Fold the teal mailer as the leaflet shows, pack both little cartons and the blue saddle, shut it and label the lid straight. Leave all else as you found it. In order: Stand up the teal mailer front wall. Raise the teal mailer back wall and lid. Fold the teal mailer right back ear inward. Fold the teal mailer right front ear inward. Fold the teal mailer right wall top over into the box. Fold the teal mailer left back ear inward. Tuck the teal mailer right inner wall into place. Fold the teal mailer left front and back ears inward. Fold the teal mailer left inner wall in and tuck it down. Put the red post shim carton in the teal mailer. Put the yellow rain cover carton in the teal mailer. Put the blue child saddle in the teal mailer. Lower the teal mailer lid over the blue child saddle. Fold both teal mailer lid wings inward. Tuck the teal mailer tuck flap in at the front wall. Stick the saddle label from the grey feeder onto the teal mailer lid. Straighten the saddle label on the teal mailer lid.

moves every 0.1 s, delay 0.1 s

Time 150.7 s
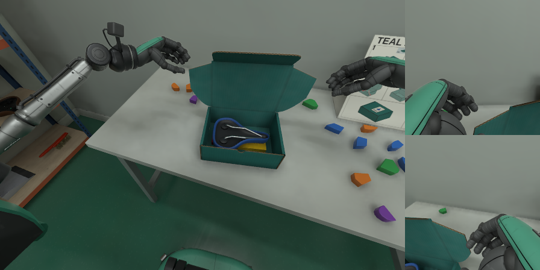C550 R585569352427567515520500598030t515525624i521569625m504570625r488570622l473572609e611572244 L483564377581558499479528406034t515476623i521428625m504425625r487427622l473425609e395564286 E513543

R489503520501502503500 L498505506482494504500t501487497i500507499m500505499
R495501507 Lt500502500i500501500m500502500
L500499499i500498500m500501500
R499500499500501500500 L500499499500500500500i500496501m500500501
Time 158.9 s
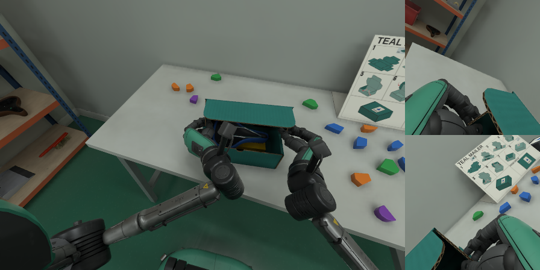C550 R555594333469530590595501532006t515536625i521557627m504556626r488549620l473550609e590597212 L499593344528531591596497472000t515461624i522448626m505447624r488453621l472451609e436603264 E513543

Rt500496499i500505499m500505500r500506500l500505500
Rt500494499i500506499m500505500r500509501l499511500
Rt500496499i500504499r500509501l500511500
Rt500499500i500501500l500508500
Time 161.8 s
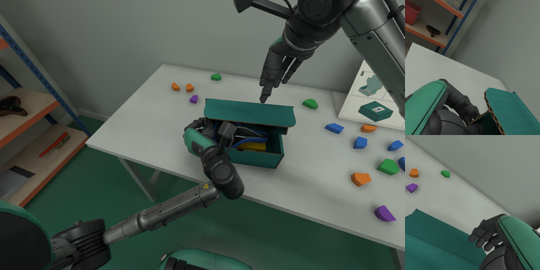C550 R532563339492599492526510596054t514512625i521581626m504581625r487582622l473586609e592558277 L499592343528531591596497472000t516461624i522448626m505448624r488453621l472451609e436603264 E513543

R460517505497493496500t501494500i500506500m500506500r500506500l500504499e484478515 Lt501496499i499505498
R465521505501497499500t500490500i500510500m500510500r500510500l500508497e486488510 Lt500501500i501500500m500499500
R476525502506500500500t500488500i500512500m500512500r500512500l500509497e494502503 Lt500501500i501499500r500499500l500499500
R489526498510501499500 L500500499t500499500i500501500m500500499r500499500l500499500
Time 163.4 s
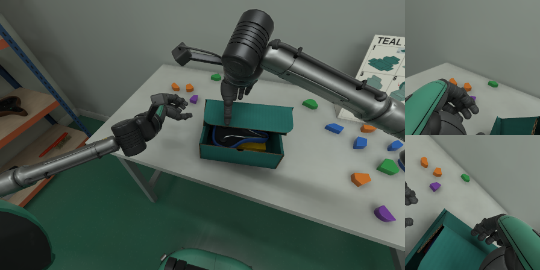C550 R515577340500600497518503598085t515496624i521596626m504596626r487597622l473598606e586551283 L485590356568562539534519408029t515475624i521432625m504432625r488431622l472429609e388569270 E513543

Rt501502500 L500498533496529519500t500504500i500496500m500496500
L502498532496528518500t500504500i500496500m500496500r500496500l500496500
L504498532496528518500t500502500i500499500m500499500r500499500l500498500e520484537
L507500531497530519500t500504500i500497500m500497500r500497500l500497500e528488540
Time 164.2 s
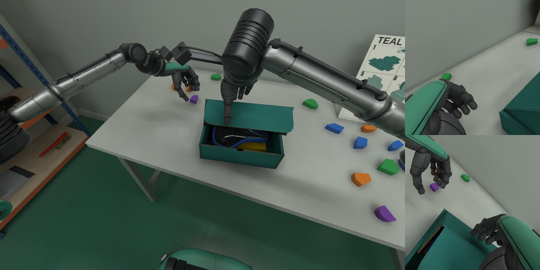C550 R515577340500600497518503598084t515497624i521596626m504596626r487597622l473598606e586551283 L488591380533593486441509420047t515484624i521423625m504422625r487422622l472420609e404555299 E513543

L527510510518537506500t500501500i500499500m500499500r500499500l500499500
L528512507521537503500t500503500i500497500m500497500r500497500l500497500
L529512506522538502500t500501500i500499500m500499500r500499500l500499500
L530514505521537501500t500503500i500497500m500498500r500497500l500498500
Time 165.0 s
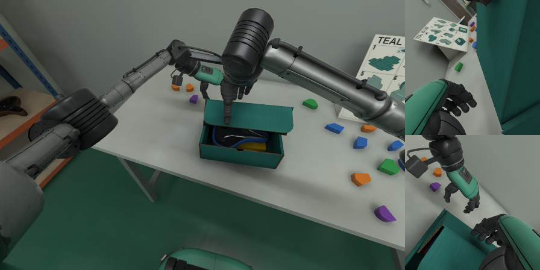C550 R515577340500600497518503598084t515497625i521596626m504596626r487597622l473598606e586551283 L512604386520597513403519513055t515488624i521418625m504418625r487418622l472415609e440558312 E513543

L511520485e497510496
L503509488e488507497
Rt500502500
hold
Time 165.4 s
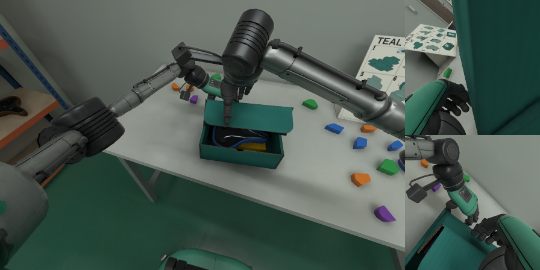C550 R515577340500600497518503598084t515498625i521596626m504596626r487597622l473598606e586551283 L517612381520597516403517520056t515488624i521418625m504418625r487417622l472415609e443562311 E513543

Rt500501500
hold
hold
L499499500
R499500500 L498499501
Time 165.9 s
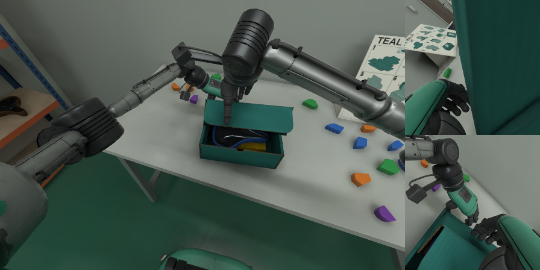C550 R515577340500600497518503598084t515498624i521596626m504596626r487597622l473598606e586551283 L517612381521597515403517519056t515488624i521418625m504418625r487417622l472415609e442562311 E513543

hold
R499500500
Rt500501500
hold
R500502499502500500500
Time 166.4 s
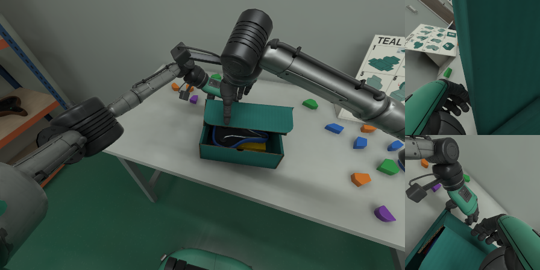C550 R515577340500600497518503598083t515498624i521596626m504596626r487597622l473598606e586551283 L517612382521597515403517519056t515488624i521418625m504418625r487417622l472415609e442562311 E513543

R499509495508500499500
R498516490513501498500t501500500
R498519488515501497500
R498519491515500497500
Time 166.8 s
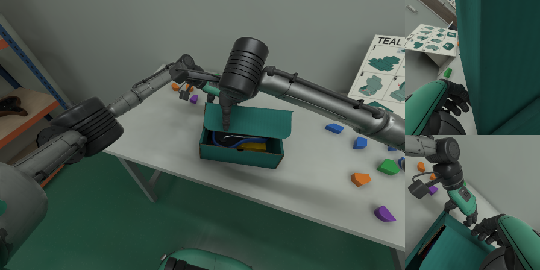C550 R514581338502600509518491598083t514498624i521596626m504596625r487597622l473598606e588554281 L517612382521597515403517519056t515488624i521418625m504418625r487417622l472415609e442562311 E513543

R499519498513500497500
R501519505509500498500
R502516513502500500500
R503512518497500501500
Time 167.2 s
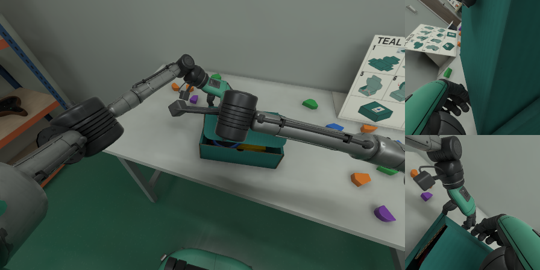C550 R514589338505597524517475595085t515496624i521596626m504596625r487597622l473598606e590558279 L517612382521597515403517519056t515488624i521418625m504418625r487417622l472415609e442562311 E513543

R504509520495500501500
R504509518t501504501e498498502
R503511511506500499500t501506502e501501499
R501514502512500498500t501507502
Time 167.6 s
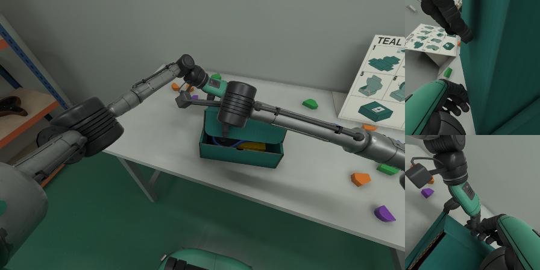C550 R516593345504598520518480596088t515493623i521596626m504596625r487597622l473598606e589558279 L517612382521597515403517519056t515488624i521418625m504418625r487417622l472415609e442562311 E513543

R499518495511500498500t500507502
R498519491509500498500t500507501
R497519487510500498500t500505501i500499500m500499500r500497500l500497501
R497516485509500499500i500497500
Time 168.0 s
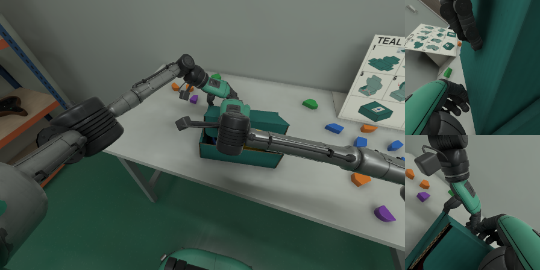C550 R516598344507594533517467593086t515497625i521598625m504598625r487597622l473598606e590562277 L517612382521597515403517519056t515488624i521418625m504418625r487417622l472415609e442562311 E513543

R497510486501500500500t500500501i500498500m500498500r500499500l500501500 Li500500501
R498504489492500502500t500498500i500499501m500499500r500502500
R498503491483500503500t500496499i500501501m500500501r500503500l500503499e499496503
R498504492478500504500t501495499m500500501l500503499e498494504 Li500500499
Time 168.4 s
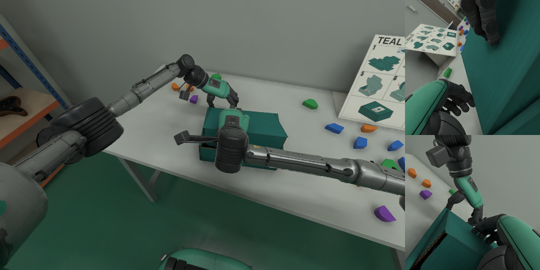C550 R515602339506594534517466592087t515499626i521601625m504601625r487598621l473597606e590565275 L517612382521597515403517519056t515489624i521417626m504418625r487417622l472415609e442562311 E513543

R499510494474500505500
R499513496476500505500t500492498m500498500r500501500
R499509498485500503500t500498499m500497500
Rm500496500
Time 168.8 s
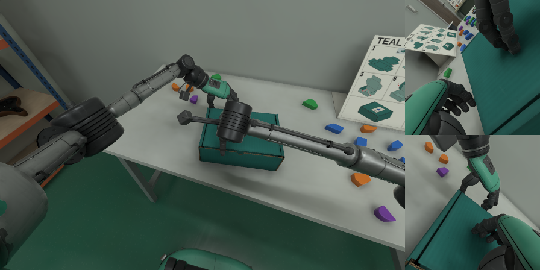C550 R514606337501600503519497598093t516494625i521600626m504603625r487600621l473599605e589563277 L517612382521597515403517519056t515489624i521417625m504418625r487417622l472415609e442562311 E513543

Rt500501500m500495501
Rm500494501
Rm500494501
Rm500494501
R502495499 L499494501
R507478498m500494501 L497474503
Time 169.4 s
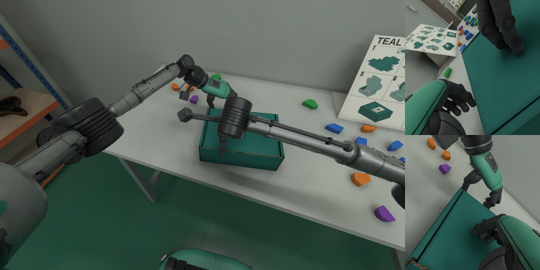C550 R514606336501600501519499598091t516494624i521600626m504601625r487600621l473599605e588563277 L517612382521597515403517519056t515489624i521417625m504418625r487417622l472415609e442562311 E513543

R518464499502500500500t500499500m501500500r500502500l500502499 L493456504500500501500t500498500i500501500r500502500l500502500
R534467501506500499500i500501500m500504500l499502499e529483488 L486450502499501504500t501493500i500504500m500501500
R548479504508499498500 L477459497497502508500t500497500m500503500r500503500l500502500
R556489507510499498500 L470475492496502511500t500492499i500504500r500503500l500503500
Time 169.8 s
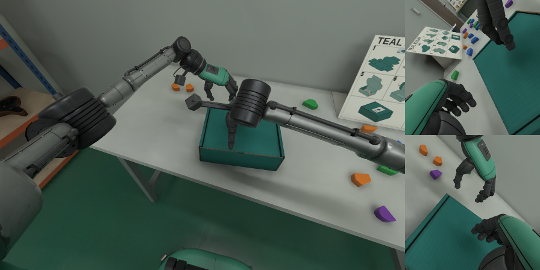C550 R522595336501600504518495598091t516493624i521601626m504598626r487601622l473600605e595559275 L514597383518597515403515520053t515486624i521419625m504418625r487418622l472417609e439556313 E513543

R558494507511500498500t500499500m500501499 L466489488495503514500t500501500i500500501m500501500r500502500l500502500
R557496507511500498500e537491459 L464495487495503515500t500498500i500504500m500505500r500504500l500504500
R557495508511500498500l500502499e533488458 L464496487495503515500t500493500i500505500m500503500r500506500l500506500
R558496508511500498500e528488457 L463497486495503515500t500501500i500501500m500501500r500502500l500501500
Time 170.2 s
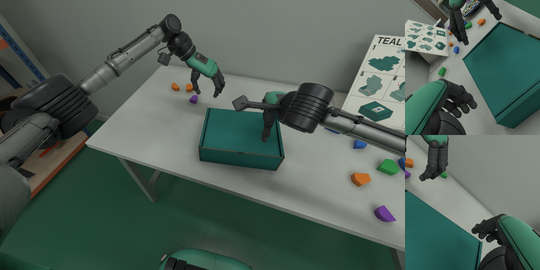C550 R545592340503598519517480597094t515492624i521601626m504601625r487602622l472599605e611555260 L499590378501600509403499523046t515483624i521422626m504421625r487422622l472420609e432551313 E513543

R558496507511500497500e524489457 L464497486494503515500t500498500i500504500m500504500r500504500l500503500
R558496507511500497500e520489459 L464497486494503515500t500497500i500505500m500505500r500505500l500504500
R557496507511500498500e516489461 L469498488495502513500t500497500e489491499
R558496508512500498500e512488464 L482499493t500499500i500501500m500501500l500503500
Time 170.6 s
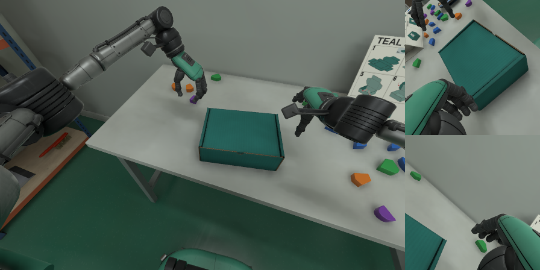C550 R570590344506594535516465592094t515492624i521601626m504601625r487602622l472601604e622550242 L483589372480598502406480528037t515479624i521428625m504427625r487428622l473425609e426547313 E513543

R558495508512500498500 L494498498499501503500t501490498i500506499m500503499
R558496507511500498500 Lt500498500i500501500m500503500
R550496506510500498500 Lt500492499i500505499m500503500
R529499504 Lt499504501i500498501m500500501
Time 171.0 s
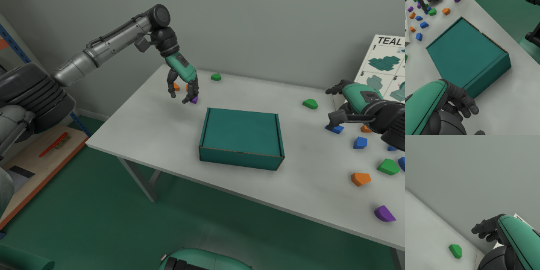C550 R594588348509587549515450585094t515492624i521601626m504601625r487602622l472601604e626546228 L478589370473596500408474530026t516472623i521433625m504430625r487430622l473428609e425545312 E513543

R509500501
hold
R499499500 Li500499500
hold
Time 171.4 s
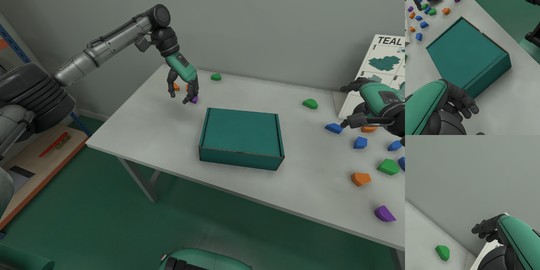C550 R602588349510584553514446583094t515492624i521601626m504601625r487602622l472601604e626545226 L478589370473596500408474530030t515475624i521431626m504430626r487430622l473428609e425545312 E513543

hold
R500499501 L501500499
hold
hold
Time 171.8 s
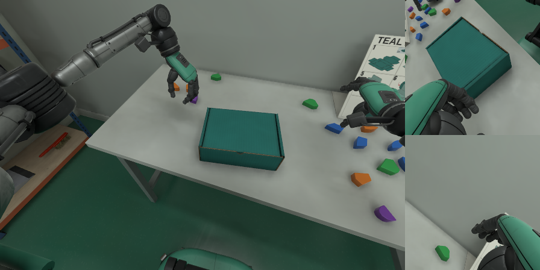C550 R602587350510584553514446583094t515492624i521601626m504601625r487602622l472601604e626545226 L478589370473596500408474530031t515476624i521431626m504430626r487430622l473428609e425545312 E513543

L500500500
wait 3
Rt500499499i501502499m501501500r500488500l500496502
Rt500497499i502503499m501503500r500463492l502473506
Rt500496499i502504499m502505501r502443465l506446491
Rm502504500r503456450l507445463
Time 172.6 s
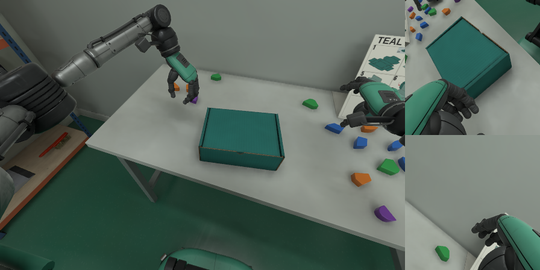C550 R602587350510584553514446583096t516491624i522603625m505602625r487584620l473591608e626545226 L478589370473596500408474530031t515476624i521431626m504430626r487430622l473428609e425545312 E513543

Ri501501500r502480461l504470453
Rt500499500r501497483l500494469
Rl500501489
Rr500500498
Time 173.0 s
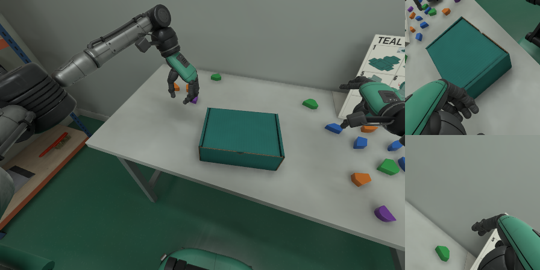C550 R602587350510584553514446583096t515488623i524605624m506606625r490540572l479537567e626545226 L478589370473596500408474530031t515476624i521431626m504430626r487430622l473428609e425545312 E513543

Rr500501496l501501497 B500498500
B500493501
Rr500500498 B500485501
Rr500500499 B499478501
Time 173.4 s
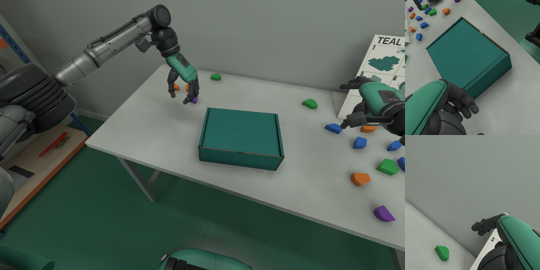C550 R602587350510584553514446583096t516487623i524605624m507606625r490540568l479539560e627545226 L479589370473596500408474530031t515476624i521431626m504430626r487430622l473428609e426545312 E513543

L503499499500500500500 B499471502
B499465503
B499460503
B498455503
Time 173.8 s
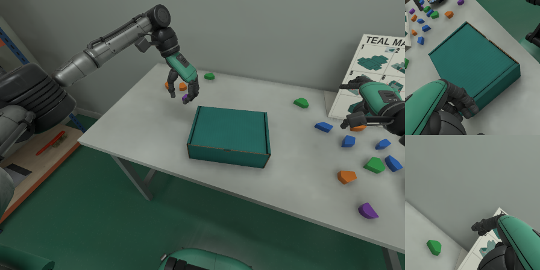C550 R602587350510584553514446583096t516487623i524605624m507606625r490540566l479539559e627545226 L479589370473596500408474530031t515476624i521431626m504430626r487430622l473428609e425546312 E513543

B498450503
B498445503
B499441503
B499439504
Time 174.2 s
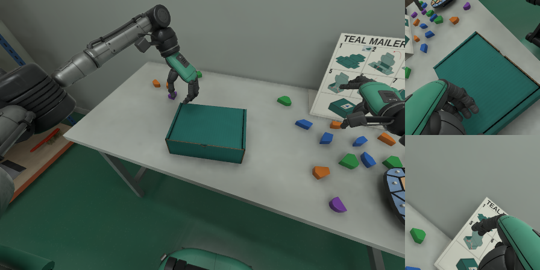C550 R602587350510584553514446583096t516487623i524605624m507606625r490540566l479539559e627545226 L479589370473596499408475530031t515476624i521431626m504430626r487430622l473428609e425546312 E513543

B498437505
B498436504
B498435504
B498436504
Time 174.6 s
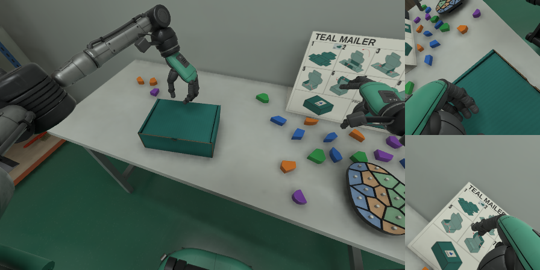C550 R602587350510584553514446583096t516487623i524605624m507606625r490540566l479539559e626545226 L478589370473596499408474530031t515476624i521431626m504430626r487430622l473428609e425546312 E513543

B498437504
B499439504
B499441504
B498445504
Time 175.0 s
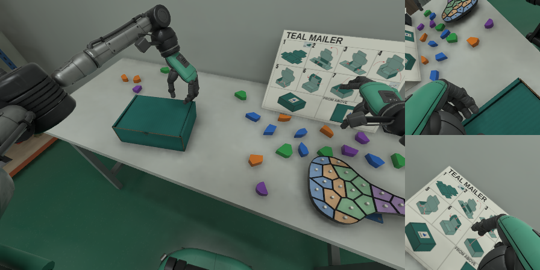C550 R602587350510584553514446583096t515487623i524605624m507606625r490540566l479539559e626545226 L478589370473596500408474530031t515476624i521431626m504430626r487430622l473428609e424546313 E513543

B498449503
B499454503
B499459503
B499465502
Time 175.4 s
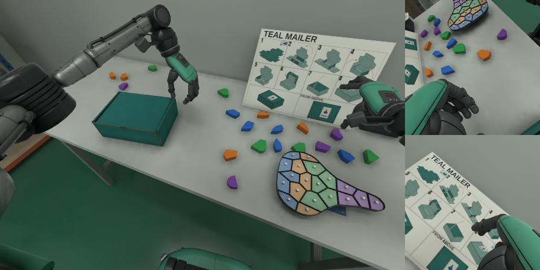C550 R602587350509584554514446583096t515487623i524605624m507606625r490540566l479539559e626545226 L478589370473596500408474530031t515476624i521431626m504430626r487430622l473428609e424546313 E513543

B499471502
B499478501
B499485501
B500492500
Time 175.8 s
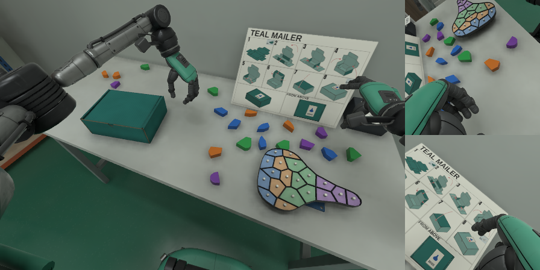C550 R601588350509584553514446583096t515487623i524605624m507606625r490540566l479539559e626545226 L478589370473596500408474530031t515476624i521431626m504430626r487430622l473428609e424546313 E513543

hold
hold
hold
hold
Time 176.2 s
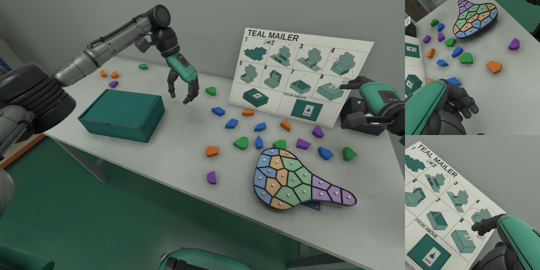C550 R602587350510584553514446583096t515487623i524605624m507606625r490540566l479539559e626545226 L478589370473596500408474530031t515476624i521431626m504430626r487430622l473428609e425546312 E513543

hold
E498499
E482493
E453482
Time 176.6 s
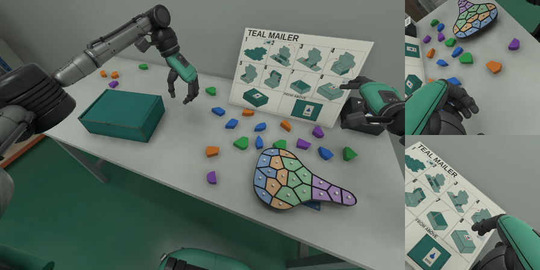C550 R601587350509584553514446583096t515487623i524605624m507606625r490540566l479539559e626545226 L478589370473596500408474530031t515476624i521431626m504430626r487430622l473428609e424546312 E513543

E418468
E389457
E374451
E377452
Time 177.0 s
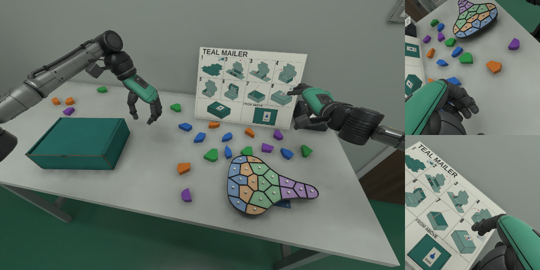C544 R567589371495584554492446584096t515487623i524605624m507606625r490540566l479539559e624547258 L443591358474596492403474504031t515476624i521431626m504430626r487430622l473428609e406547288 E498537

E398460
E433474
hold
hold
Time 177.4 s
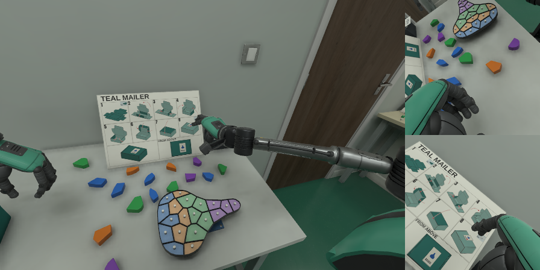C533 R499592385472584546456446571096t515487623i524605624m507606625r490540566l479539559e600550308 L393594318480596482412474461031t515476624i521431626m504430626r487430622l473428609e392551239 E471527

hold
hold
hold
hold
R508503504500502500500t500503501i500498501m500498500
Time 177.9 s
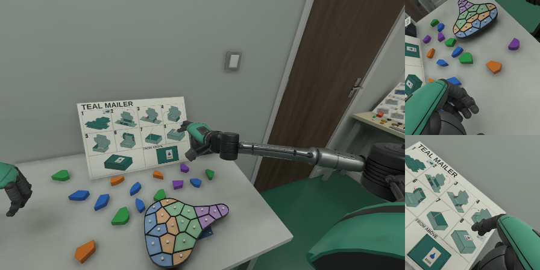C532 R492593384470584545452446569096t515487623i524605624m507606625r490540566l479539559e596550313 L389594313481596481413474457031t515476624i521431626m504430626r487430622l473428609e391551234 E468526

R515505508500503500500t500508502i500497501m500497501
R519507510501504501500t500520504i499491502m500490501r500500497l500500498
R519507509501504501500t500503500i500495500m500495500r500500499l499500500
R519507509500504500500t499499499i500497500m500496500r500500501l500500501
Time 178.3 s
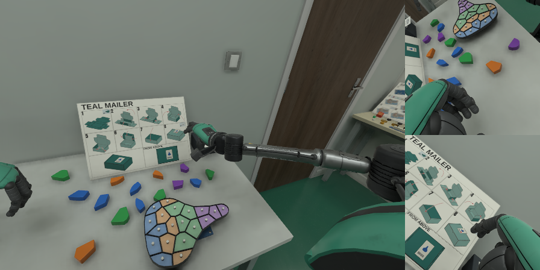C532 R498595387471583547456445571083t516501626i523598626m506599626r490540565l479539558e597550312 L389594313481596481413474457031t515476624i521431626m504430626r487430622l473428609e391551234 E468526

R518507509500504500500t500502500i500499500m500498500r500500501l500500501
R518507510501504500500t500499500i500499500
R518507509501504500500t500502500
R519506509501504501500t500515501i500493501m500493500r500500498l500500498
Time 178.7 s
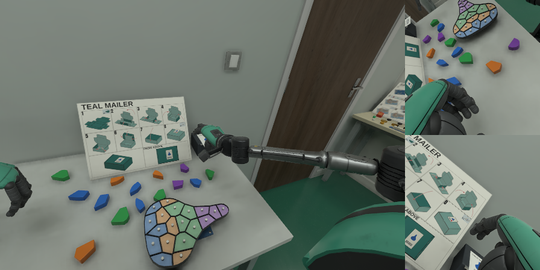C532 R506598392474583549460444573083t515499625i523597626m506597626r490540566l479539559e600549310 L389594313481596481413474457031t515476624i521431626m504430626r487430622l473428609e391551234 E468526

R519506510501504501500t500501499i500497499m500496499r500500501l501500500
R519507510500504500500t500498499m500496500r500500501
R518507509500504500500t500496499i500499499m500495500l500500501
R518507509501504500500t500502499i500495500
